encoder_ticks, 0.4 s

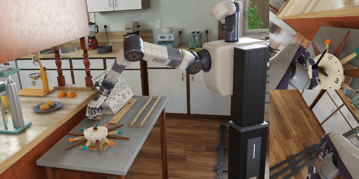R joints 103 70 -110 127 55 -63 67, 500 -270 1017, 0 0 -100, 100 0 0, 27, tips 16 18 107, 16 76 107, 6 44 74, -10 41 66, -22 39 60. L joints 18 113 -63 97 69 -61 123, 235 746 950, -1 3 -100, 41 -91 -3, 5, tips 18 -33 106, 18 -60 108, 7 -45 63, -10 -42 56, -22 -42 51. Torso joints 734. Base. Camera -1326 917 1593, 92 -24 -30, -28 -96 -8
3222,2843,802,3491,2679,1328,2810,27,16,18,107,16,76,107,6,44,74,-10,41,66,-22,39,60,2257,3338,1337,3151,2829,1349,3445,5,18,-33,106,18,-60,108,7,-45,63,-10,-42,56,-22,-42,51,734,0,0,2048

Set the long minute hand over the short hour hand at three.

3223,2844,802,3491,2679,1328,2810,26,16,18,107,16,76,107,6,44,74,-10,41,66,-21,39,60,2247,3306,1305,3110,2835,1361,3476,0,18,-40,102,20,-50,103,7,-44,63,-11,-42,57,-21,-42,51,734,0,0,2048
